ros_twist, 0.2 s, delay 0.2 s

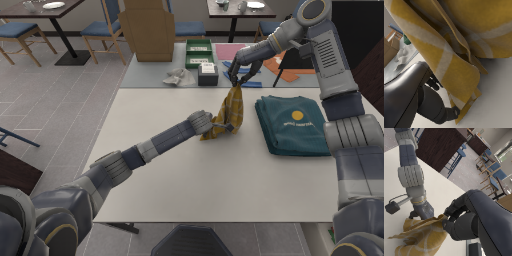R 573 -112 1097, 0 14 -99, 0 99 14, 0, tips 16 46 122, 21 60 126, 4 56 124, -12 53 122, -28 54 109. L 568 -20 832, 7 -1 -100, -99 12 -7, 49, tips 15 -16 124, 21 -79 125, 4 -80 125, -13 -80 122, -28 -82 110. Base. Head 5 52. Camera 110 5 1430, 61 5 -79, 9 -100 0

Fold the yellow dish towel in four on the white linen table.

right_twist: {linear: {x: 0.000, y: 0.000, z: 0.000}, angular: {x: 0.00, y: 0.00, z: 0.00}}
right_gripper: {position: 0.000}
right_thumb: {thumb_x: 0.000, thumb_y: 0.000, thumb_z: 0.000}
right_index: {index_x: 0.000, index_y: 0.000, index_z: 0.000}
right_middle: {middle_x: 0.000, middle_y: 0.000, middle_z: 0.000}
right_ring: {ring_x: 0.000, ring_y: 0.000, ring_z: 0.000}
right_little: {little_x: 0.000, little_y: 0.000, little_z: 0.000}
left_twist: {linear: {x: -0.004, y: -0.002, z: 0.001}, angular: {x: 0.00, y: 0.00, z: 0.00}}
left_gripper: {position: 0.041}
left_thumb: {thumb_x: 0.000, thumb_y: 0.000, thumb_z: 0.000}
left_index: {index_x: 0.000, index_y: 0.000, index_z: 0.000}
left_middle: {middle_x: 0.000, middle_y: 0.005, middle_z: 0.002}
left_ring: {ring_x: 0.000, ring_y: 0.012, ring_z: 0.000}
left_little: {little_x: 0.000, little_y: 0.007, little_z: 0.000}
cmd_vel: {linear: {x: 0.000, y: 0.000}, angular: {z: 0.00}}
head: {pan: 0.00, tilt: 0.00}
